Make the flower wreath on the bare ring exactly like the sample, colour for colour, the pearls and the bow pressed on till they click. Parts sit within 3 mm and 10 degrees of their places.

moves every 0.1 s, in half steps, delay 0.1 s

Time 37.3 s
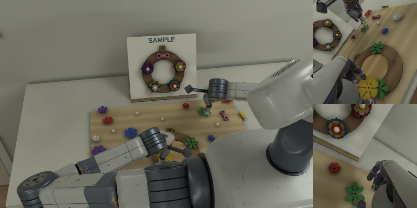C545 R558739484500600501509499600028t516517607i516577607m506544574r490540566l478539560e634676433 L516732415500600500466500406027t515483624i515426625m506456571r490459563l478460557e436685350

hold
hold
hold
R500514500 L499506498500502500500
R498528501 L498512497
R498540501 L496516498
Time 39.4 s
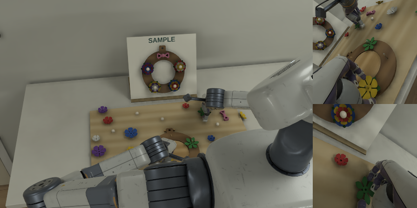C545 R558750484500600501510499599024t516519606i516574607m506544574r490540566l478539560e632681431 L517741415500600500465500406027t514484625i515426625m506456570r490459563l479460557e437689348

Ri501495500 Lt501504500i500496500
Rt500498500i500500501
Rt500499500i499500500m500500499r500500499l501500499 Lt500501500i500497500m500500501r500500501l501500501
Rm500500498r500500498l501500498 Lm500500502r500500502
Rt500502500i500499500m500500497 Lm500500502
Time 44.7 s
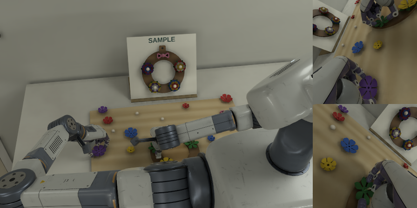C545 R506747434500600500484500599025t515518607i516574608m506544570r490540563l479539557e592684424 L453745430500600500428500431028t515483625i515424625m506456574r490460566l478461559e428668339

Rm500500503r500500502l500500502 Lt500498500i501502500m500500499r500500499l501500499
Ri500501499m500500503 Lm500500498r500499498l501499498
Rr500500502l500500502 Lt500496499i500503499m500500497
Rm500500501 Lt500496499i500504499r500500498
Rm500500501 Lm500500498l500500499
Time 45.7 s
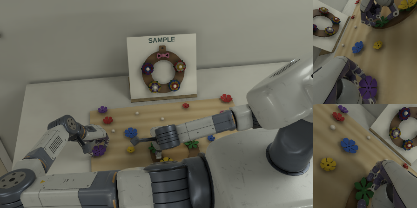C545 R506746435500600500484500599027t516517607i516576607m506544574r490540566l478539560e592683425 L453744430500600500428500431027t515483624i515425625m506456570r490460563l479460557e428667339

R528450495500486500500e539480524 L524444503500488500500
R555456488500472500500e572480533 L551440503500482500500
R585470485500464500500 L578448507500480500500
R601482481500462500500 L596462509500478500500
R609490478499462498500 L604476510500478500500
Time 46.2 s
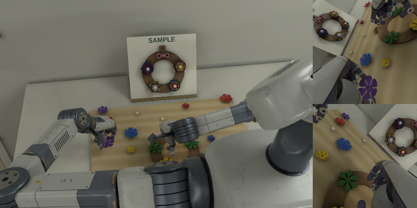C545 R522736432499600501462499592028t516517607i516577607m506544574r490540566l478539560e611678432 L467731431500600501439500421027t515483624i515425625m506456570r490460563l479460557e427662338

R608496476499462498500 L606488509499478498500
R606498477499462498500 L606494509499478498500e511530544
R607500479499462498500 L606500509500478500500
R608500481500462500500 L604506510500478500500
R609500478498462501500 L599512509500478500500
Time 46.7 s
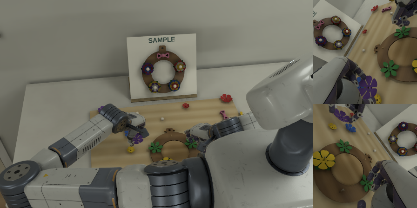C545 R549736426500600501434499575028t516517607i516577607m506544574r490540566l478539560e644670432 L493730433500600500455500411027t515483624i515425625m506456570r490460563l479460557e430671348

R611502477498462501500 L581516507500480500500
R607504479499462498500 L555518506500482500500
R606506477499462498500 L528516502
R600508479497462499500
R579514484498466501500e580466440
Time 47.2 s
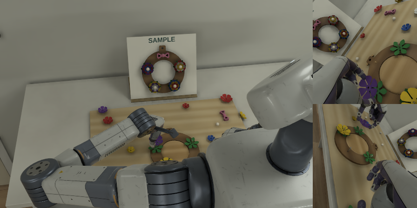C545 R576737420500600500413500549028t516517607i516577607m506544574r490540566l478539560e675659418 L506733434500600500466500406027t515483624i515425625m506456570r490460563l479460557e436681356

R556516490500472500500e555484452
R528512495499482498500e527494476
hold
hold
R500500500500500500500
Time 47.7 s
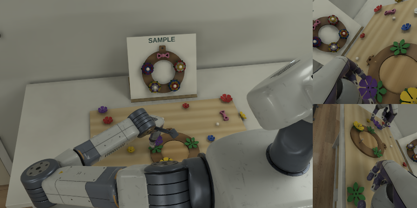C545 R583739419500600500407500536028t516517607i516577607m506544574r490540566l478539560e682657412 L506733434500600500466500406027t515483624i515425625m506456570r490460563l479460557e436681356

hold
hold
R501514502 L502506499
R502528503 L503512498
R501540502 L503516498
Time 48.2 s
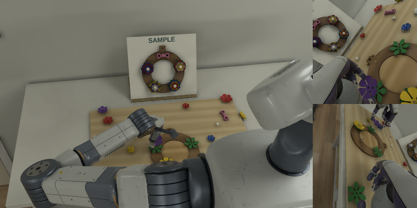C545 R584741419500600500407500536028t516517607i516577607m506544574r490540566l478539560e682658412 L506734434500600500466500406027t515483624i515425625m506456570r490460563l479460557e436682356

R502542499 L502516499
R502538499 L500516500
R500530500 L500516500
R498520501e502524492 L500516500
R500514500 L500518500
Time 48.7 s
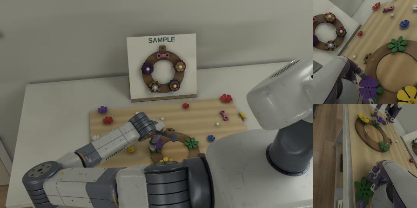C545 R584750419500600500407500536028t516517607i516577607m506544574r490540566l478539560e681665412 L506738434500600500466500406027t515483624i515425625m506456570r490460563l479460557e436683356

L500518500
L499518498
Rt500499500 L500512500
hold
hold
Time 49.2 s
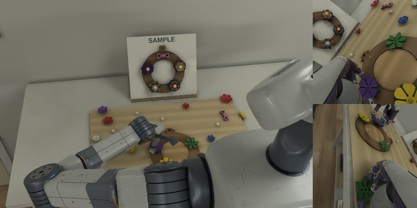C545 R584750419500600500407500536028t516517606i516577607m506544574r490540566l478539560e681665411 L506742434500600500466500406027t515482624i515425625m506456570r490460563l479460557e437685355

Rt501499500i500501501
hold
Rt501505500i500495501 Lt500499500i500502500
Lt501500500i500501500
Lt500502500i500498500
Ri501495500 Lt500504500i500496500
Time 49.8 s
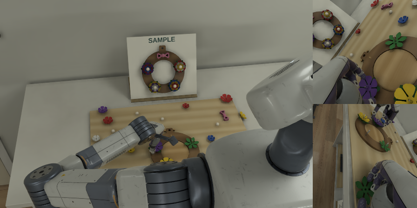C545 R584750419499600500407499536022t516521606i517573607m506544574r490540566l478539560e681666411 L506742434500600500466500406028t515484624i515424625m506456570r490460563l479460557e437685355

Ri500498500
Rt500498500i500499500m500500499l501500499 Lt500502500i500497500m500500501r500500501l500500501
Rm500500498r500500498l501500498 Lm500500502r500500502l500500502
Rt500501500i500498500m500500497 Lm500500503
Rr499501498l500500498 Lr500500502
Lm500500502l500501501
hold
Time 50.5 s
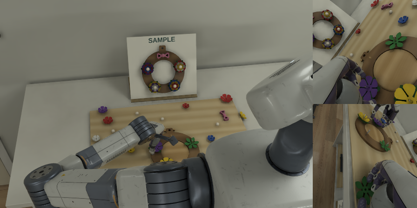C545 R584750419500600500407499536021t516521606i517572607m506544571r490541563l479539557e681666411 L506742434500600500466500406033t515487624i515420625m506456574r490460566l479461559e437685355

hold
R500482500 L500478500
R497458499 L495456503500498500500
R474436501 L470450521500494500500
R447434500 L444462539500488500500
R415444500500498500500 L419474556500486500500
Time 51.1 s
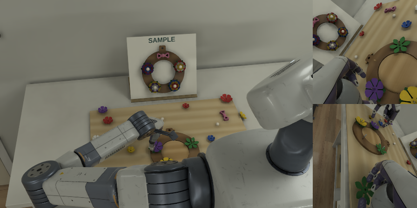C545 R581741419500600500407499536021t516521606i517571607m506544571r490541563l479539557e679662414 L503734436500600500468500405033t515487624i515420625m506456574r490460566l478461559e435680355

R398462500 L410488563500486500500
R387480503500498500500 L406494568500486500500e493476507
R386492501500498500500 L406496565500486500500
R388502500e384520554 L405496566500486500500
R394510498500498500500 L408500564500486500500
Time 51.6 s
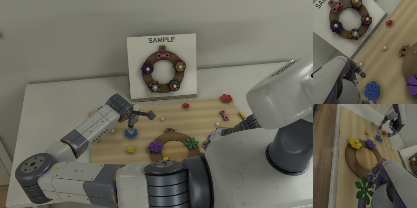C545 R554734419500600500406500534021t516521606i517571607m506544571r490541563l479539557e653666430 L480731452500600499480499402033t515487624i515420625m506456574r490460566l478461559e434675358

R414516499 L411504564503486501500
R438520499 L413508560501486502500
R471516501 L429512549501488502500
L450514537500490500500
L474510518501494502500
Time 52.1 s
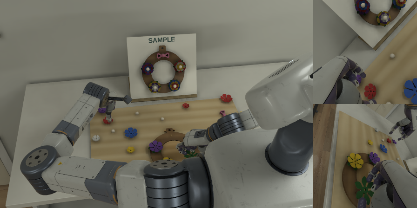C545 R538738419500600500406500534021t516521606i517571607m506544571r490541563l479539557e639670434 L459733467500600500492500400033t515487624i515420625m506456574r490460566l478461559e436677364

L492504506
hold
hold
hold
R498506501 L500512500t500497500i501503500
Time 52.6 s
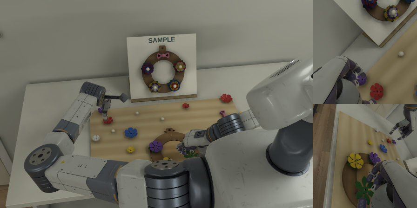C545 R538738419500600500406500534021t516521606i517571607m506544571r490541563l479539557e639670434 L457734468500600500493500400033t515487624i515420625m506456574r490460566l478461559e437677364

R497512502500502500500 L499526498m500500498r500500498l501499499
R498514501 L499538498m500500499r499500500l501500500
R500514500 L500540500i499500500m500500501
R500514500 L500536500i500499500r500500501l500500501
R500516500 L501528502m500500501
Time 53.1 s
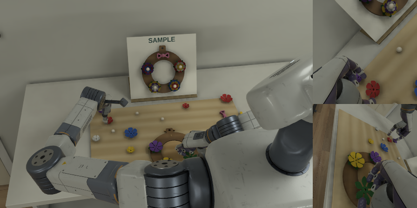C545 R538741419500600500406500535021t516521606i517571607m506544571r490541563l479539557e639672433 L457741468500600500493500400029t515484624i515423625m506456574r490460566l479461559e438680365

R500516500 L500520500
R500516500 L500512500
R500516500 L500506500
R500516500 L500502500
R500516500
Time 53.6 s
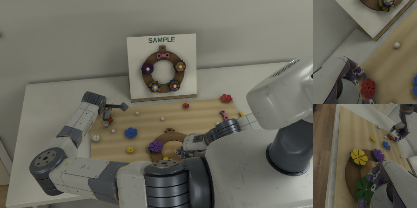C545 R538745419500600500406500535021t516521606i517571607m506544571r490541563l479539557e639675432 L457745468500600500493500400030t515484624i515422625m506456574r490460566l479461560e439681365

R500516500
hold
R500504500
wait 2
Ri500499500 Lt500495500i500505500
Rt500501500i500499500
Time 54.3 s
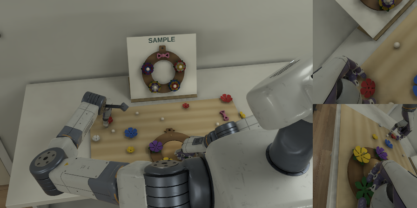C545 R538748419500600500406500535021t516521606i517571607m506544571r490541563l479539557e638676432 L457745468500600500493500400029t515484624i515422625m506456574r490460566l479461560e439681365

Rt500498500i500502500 Li500505500
Rt499495500i499504500 Lt500496500i500505500
Rt499496500 Li500505500
Rt500498500i500503500m500500501r500500501l500500501 Lt499500500i500502500
Rm500500502r500500502l500500502 Lt500498499i500503499m500500499r500500499l500500499
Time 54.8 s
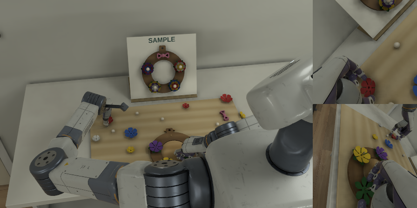C545 R538748419500600500406500535027t516517607i516575608m506544571r490541563l479539557e638676432 L457745468500600500493500400021t515479624i515429626m506457574r490460566l479461560e439681365

Ri500501500m500500503 Li500502499m500500498r500500498l500500498
Lt501496500i500503500m500500497l500500498
Rr500499501 Li500503500r500499498l500500498
Rl501500501 Lm500500498
hold
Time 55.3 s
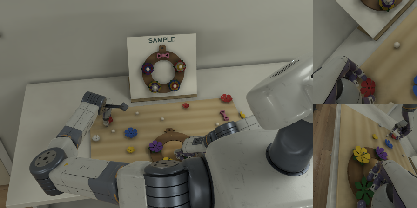C545 R538748419500600500406500535028t516517607i516576608m506544574r490540565l478539559e638676432 L457745468500600500493500400021t515478625i515429626m506456571r490459563l478461557e439681365

hold
R500482500 L502476499500498500500
R502462503500502500500 L505454497500496500500
R509450516500512500500 L525438483502492499500
R518452533500524500500 L550440463500490500500e481474479
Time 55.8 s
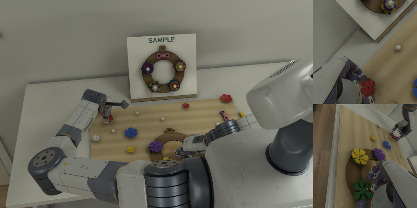C545 R538743420500600500407500536028t516517607i516576608m506544574r490540566l479539560e640673433 L457739468500600500495500400020t515478625i515429626m507456570r490459563l478461557e437679363

R532466556500532500500 L576452448500490500500
R541478576500538500500 L589466438500490500500
R546486587500538500500 L596480436499490498500
R546488587500538500500 L594488435497490499500
R545492586502538499500 L594496435497488499500
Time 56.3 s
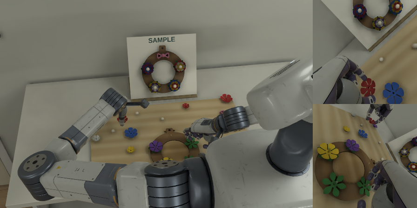C545 R547736437499600500421500562028t516517607i516576608m506544574r490540566l479539560e649669431 L478729454500600501505501400020t515478625i515429626m507456570r490459563l478461557e435678358

R545492586502540499500 L594502435499488498500
R545492586500540500500 L595508437500490500500t499497499r500500499
R548494586500538500500 L590512440498490501500
R549496588500538500500 L577518449498490501500
R547496589502538499500 L553522464499492498500
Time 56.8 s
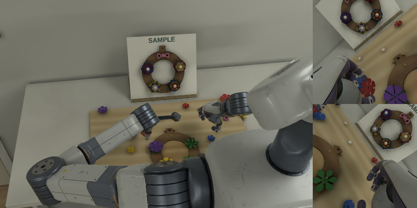C545 R559734459500600500447500585028t516517607i516576608m506544574r490540566l479539560e654667429 L501731438500600500515500401020t515478624i515429626m507456570r490459562l478461557e440687361

R545496586502538499500 L526516482
R544496584502538499500
R545496586500540500500 L502502499
R546498587500540500500
R546498587502538499500 L500500500
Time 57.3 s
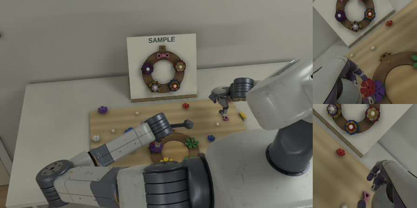C545 R571733481500600500478500598028t516517607i516576608m506544574r490540566l479539560e654667430 L506733434500600500517500401020t514478624i515429626m507456570r490459562l478461557e442690361

R547500585502538499500
R545500583500540500500
R541502576500538500500
R532506563502536499500
R524508544502530499500
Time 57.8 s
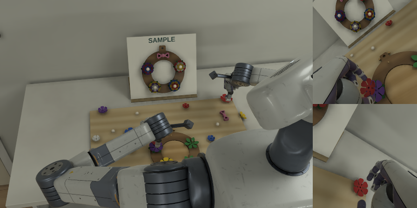C545 R582733501500600500512500599028t516517607i516576608m506544574r490540566l479539560e647667432 L506733434500600500517500401020t514478624i515429626m507456570r490459562l478461557e442689361

R510506522502518499500
R505502507
hold
hold
hold
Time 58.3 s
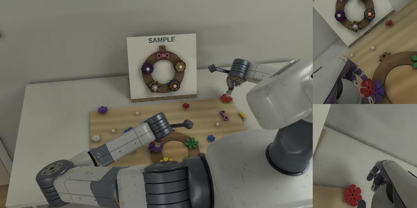C545 R584734505500600500523500597028t516517607i516576608m506544574r490540566l479539560e645668433 L506733434500600500517500401020t514478624i515429626m507456570r490459562l478461557e442689361

Rt500500501i499501502
Rt501496508i498507510
Rt501487515i498518516 Lt501497500
Rt499477515i500522513
Rt500476507i501516505
Ri501510500
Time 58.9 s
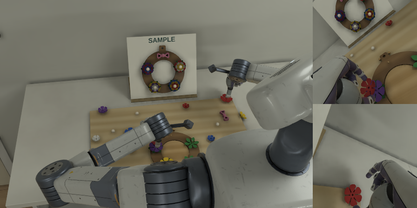C545 R584734505500600500523500597058t516498624i514599625m506544574r490540566l479539560e645668433 L506733434500600500517500401020t515478624i515429626m507456570r490459562l478461557e442689361

Rt499493499
hold
hold
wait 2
R501510502t500511502i500483502 L500506500500496500500
R499518503t500512502i500482502 L502512499500494500500
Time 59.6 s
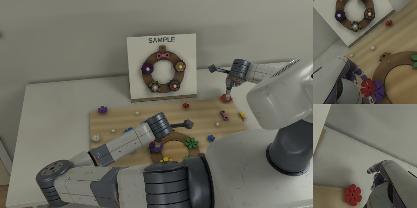C545 R584734506500600500523500597071t515488623i515605624m506544574r490540566l479539560e645668433 L506733434500600500517500401020t515478624i515429626m507456570r490459562l478461557e442690361

R498520501t500514501i500485501 L502516499e502502503
R498512501t500510500i500496500 L500514500
R500508500t500509499i500496500 L498514501
R500506500t500499500i500498500 L500516500
R500508500t499500500i500495500m500500499r500500499l500500499 L500518500
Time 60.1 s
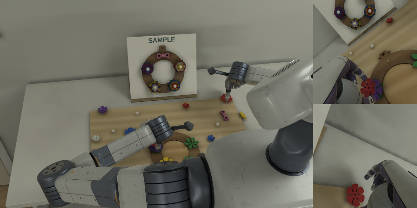C545 R584738506500600500523500597042t515507624i515586626m506544574r490540566l479539560e644670433 L506737434500600500519500402020t515478624i515429626m507456570r490459562l478461557e442691361

R500510500t500501500i500499500m500500501r500501500l500499500 L500516500
R500518500t500505500i500498500m500500499r500500499l500500499 L500512500
R500526500t500503500m500500501r500500501l500500501
R502526499t500499500i500499500
R500522500t500501500i500497500m500500499r500500499l500500499
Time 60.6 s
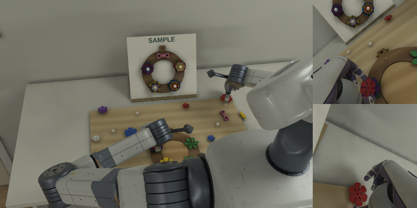C545 R584742506500600500523500597039t515509625i515583626m506544574r490540566l478539559e642672432 L506740434500600500520500402020t515478624i515429626m507456570r490459562l478461557e443691361

R500514500t500503500i500501500m500501500r500501500l501500500
R500510500t500502500i500498500m500500499r500500499l501500499
R500506500t500502500i500502500m500500501r500500501l500500501
Ri500501500
hold
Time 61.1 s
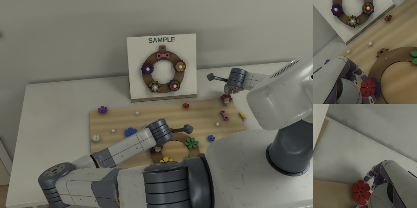C545 R584745506500600500523500597037t515510625i515582626m506544574r490540566l479539559e642673432 L506740434500600500519500402020t515478624i515429626m507456570r490459562l478461557e443691361

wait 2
Rt500501500i500498500
Rt500504500i500495500 Lt500499500i500501500
Lt500501500i500499500
Rt500504500i500495500 Lt500503500i500497500
Rt500504500i500494500 Lt500504500i500496500
Rt500504500
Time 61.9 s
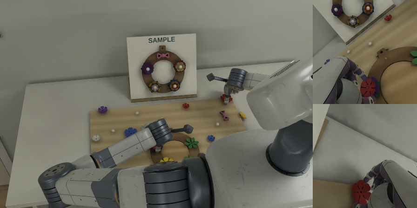C545 R584745506500600500523500597030t515515625i515577626m506544574r490540566l478539560e642673432 L506740434500600500519500402023t515480624i515428625m507456570r490459562l478461557e443691361

Rt500504500i500494500
Rt500502499i500497499m500500499r500500499l501500499 Lt501500500i500499500m500500501r500500501l500500501
Rm500500498r500500498l501500498 Lt500499500i500499500
Rm500500497r500500497 Lm500500501
Rt500503500l500501498
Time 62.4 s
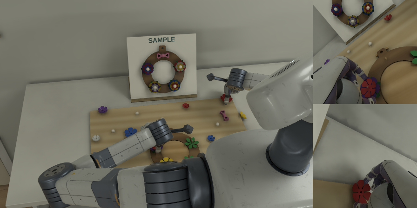C545 R584745506500600500523500597028t515516624i515574625m506544573r490540565l479539558e642673432 L506740434500600500520500402026t515482625i515425626m506456571r490459563l478461558e443691361

hold
hold
R500478500500496500500 L500482500500502500500t500508500i500492500m500500501r500500501
R497456495500492500500 L497464502500508500500i500493500m500500502r500500502l501500501
R483442475500482500500 L478458518500520500500
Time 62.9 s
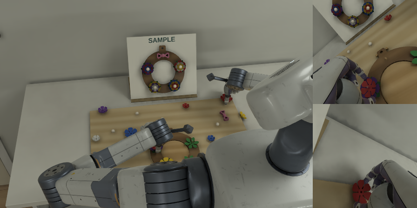C545 R584742506500600500521499598028t515516624i515574625m506544571r490540563l479540557e644671432 L506738434500600500518500402032t515485625i515420626m506457572r490459564l478461558e442690361

R469446451500472500500 L455466534500530500500l500500501
R454458430500468500500 L434478548500536500500m500500501r500501501l500500501
R445470417498468501500 L425488557500538500500
R440480410498466501500 L422498559500540500500
R438484411498466501500 L427506556500538500500
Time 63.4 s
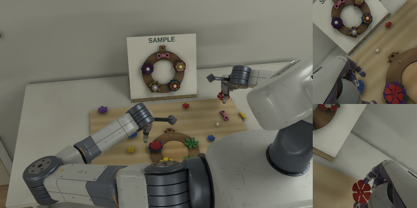C545 R574731490500600501497499600027t515516624i515574625m506544571r490540563l479540557e650666431 L493731444500600499490499400037t515490625i515418626m506457574r490460566l479461559e435678358

R440490410500468500500 L442514543502534499500
R440494410500468500500 L460518530502530499500
R439498408497468499500 L479514515503518501500
R439500408497466499500 L492506506
R439502408498466501500
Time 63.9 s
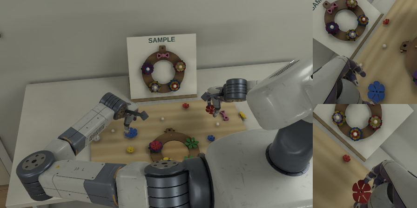C545 R559729468500600500469500595027t515516624i515574625m506544571r490540563l479540557e648667432 L482734453500600500467500406038t515490625i515418626m506457574r490460566l479461559e434676358

R439506408500466500500
R440508410500468500500
R445512417500468500500
R456516433498470501500
R467518452498476501500
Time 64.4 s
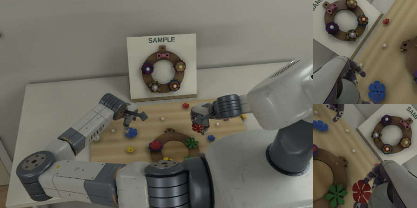C545 R544731445500600501442499582027t515516624i515574625m506544571r490540563l479540557e640670433 L481734453500600501467500406038t515490625i515418626m506457574r490460566l479461559e434676358

R483512475498486501500
hold
hold
R501500502500500500500
R500500500
R500504500 L500506500
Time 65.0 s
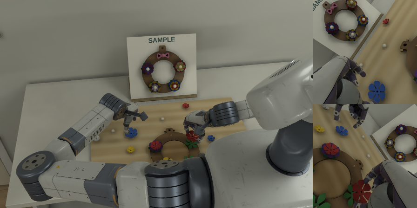C545 R541733441500600500435500576027t515516624i515574625m506544571r490540563l479540557e639671433 L482734453500600501467500406038t515490625i515418626m506457574r490460566l479461559e434676358

R500508500 L500518500
R501514502 L500530500
R499514503 L500538500
R500514500 L498536501e505508504
R499514498 L500532500e503504505
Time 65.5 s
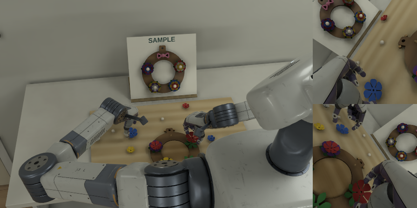C545 R541736441500600500436500576027t515516624i515574625m506544571r490540563l479540557e639672433 L482742453500600500467500406038t515490625i515418626m506457574r490460566l479461559e435678358

R499516498 L500522500500500500500e502504503
R500518500 L500516500
R501518502 L500508500
R501518502 L500504500
R500514500
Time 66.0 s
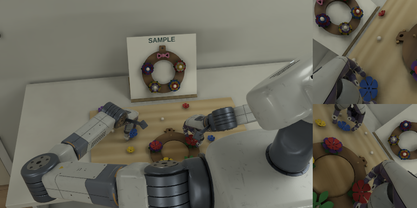C545 R541740441500600500436500576028t515516624i515574625m506544571r490540563l479540557e638674432 L482745453500600500467500406038t515490625i515418626m506457574r490460566l479461559e435679359

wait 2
R500500500
hold
Rt500502500i500498500m500500499 Lt500495500i500505500
Rt500501500i500499500
Rt500499500i500501500m500500501 Li500505500
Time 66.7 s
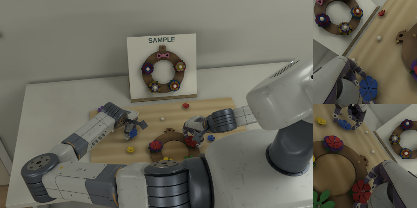C545 R541741441500600500436500576028t515516624i515574625m506544571r490540563l479540557e638675432 L481745453500600500467500406032t515486625i515421626m506457574r490460566l479461559e435679359

Rt500497500i500503500m500500501 Lt500496500i500505500
Rt500496500i500504500 Lt500496500i500505500
Lt500496500i500506500
Rt500499500i500503500m500500501r500500501l500500501 Lt500498499i500503499
Rm500500502r500500502 Lm500500498r500500498l500500499
Rm500500502l500500502 Lm500500497l500499498
Rr500500502 Lr500499498
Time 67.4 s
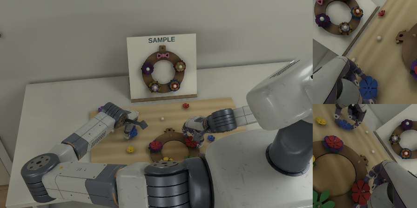C545 R541741441500600500436500576034t515512624i515580625m506544573r490540565l478540558e638675432 L481745453500600500467500406028t515484624i515426625m506456573r490460565l478461559e435679359

Rm500500501
Rl501499501
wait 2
R500482500 L500478500
R504464499 L505456497
R524452503500504500500 L523442487
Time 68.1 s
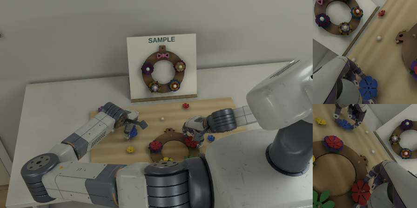C545 R541739441500600500436500576034t515513624i515580625m506544574r490540566l479539560e639673433 L482742453500600500467500406028t515484624i515426625m507457571r490459563l478460557e435678359

R547456509500508500500 L546444471
R574468512500510500500 L571450458
R591482515500510500500 L585464451
R600492518500512500500 L592478446
R599498516500512500500 L593486448
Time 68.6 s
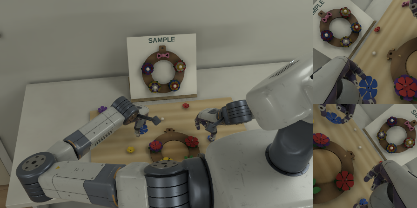C545 R557731444499600501441499581034t515513624i515580625m506544574r490540566l479539560e656667429 L497731444500600501467501406028t515484624i515426625m507457571r490459563l478460557e435677358

R596504516499512498500 L593492445
R591508515499512498500 L595498444
R574514512500510500500 L595500444
R555518508500508500500 L595504444e538542534
R528512505500506500500 L592508446
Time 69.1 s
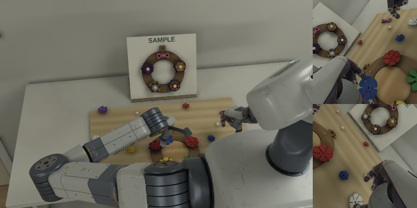C545 R578733447500600501449499586034t515513624i515580625m506544574r490540566l479539560e673665418 L520729430500600501467501406028t515484624i515426625m507457571r490459563l478460557e442687365

L585512451
L568518460
L548520471
L526514485
hold
